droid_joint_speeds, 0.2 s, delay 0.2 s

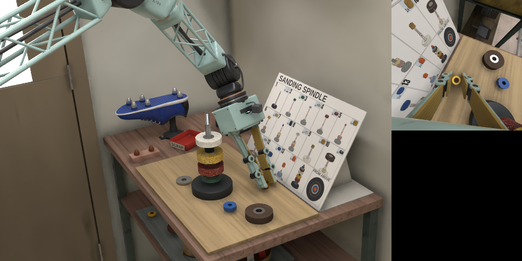R joints -22 69 69 -37 51 -59, 976 208 44, 13 -45 -88, -96 -28 0, 27. Torso joints 230. Camera 225 -1036 858, 36 84 -41, 90 -43 -8

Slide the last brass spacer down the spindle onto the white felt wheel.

[0.00, 0.00, 0.00, 0.00, 0.00, 0.00, 0.88, 0.000]
